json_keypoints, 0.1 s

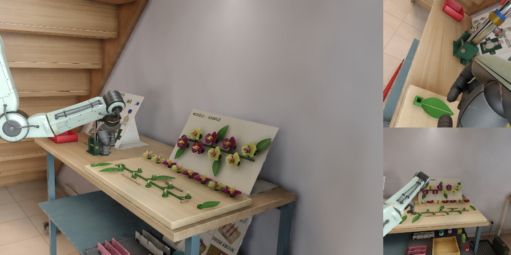R 469 148 74, 0 0 -100, -10 99 0, 12, tips 22 34 128, 24 79 130, 8 52 89, -13 48 80. Camera 424 -1309 481, 26 95 -19, 96 -26 5
{"arm": {"points": [468.8, 148.7, 193.6, 470.9, 132.1, 73.6, 467.5, 164.2, 73.5], "thumb": [22.1, 34.1, 128.3], "index": [23.5, 78.9, 130.0], "middle": [8.3, 52.1, 89.4], "ring": [-13.4, 48.4, 79.6]}}

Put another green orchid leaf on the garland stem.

{"arm": {"points": [463.1, 149.5, 189.8, 464.6, 133.3, 69.9, 461.0, 165.5, 69.8], "thumb": [22.2, 33.9, 128.4], "index": [23.3, 78.7, 130.0], "middle": [8.3, 52.1, 89.5], "ring": [-13.4, 48.6, 79.3]}}
